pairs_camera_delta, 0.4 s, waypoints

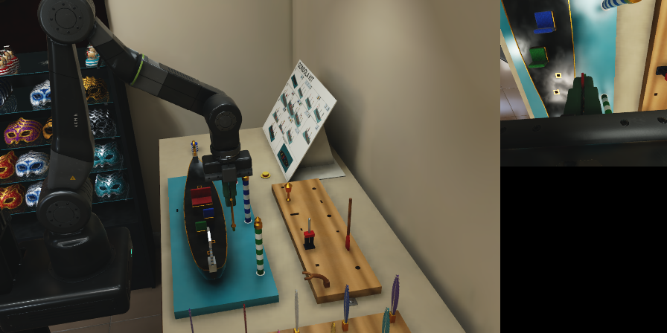R -48 82 1161, 6 87 49, 98 -13 12, 2. Base. Camera 805, -5 -87 -50

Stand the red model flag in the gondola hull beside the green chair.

position x=-52 y=+17 z=-5 rotation rx=+0.6 ry=+0.0 rz=+0.3 grip=-2 | base forward=+0 left=+0 turn_left=+0.0
